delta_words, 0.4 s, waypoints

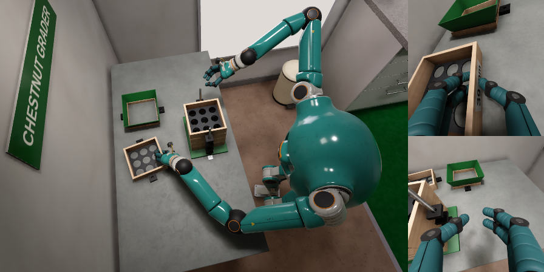R 20 930 802, -76 64 -3, -3 0 100, 24, tips 0 -21 145, 12 20 147, -12 20 147. L -210 1089 480, -54 63 56, 84 39 38, 4, tips 0 12 144, 12 -12 146, -12 -6 146. Base. Camera 1114, 0 88 47, 100 0 0

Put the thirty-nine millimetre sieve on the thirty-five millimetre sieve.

R right 0 open 1t500500500i500500500m500500500 L up 15 tipaway 0 close 4t500473484i500524488m500521488 B500500500
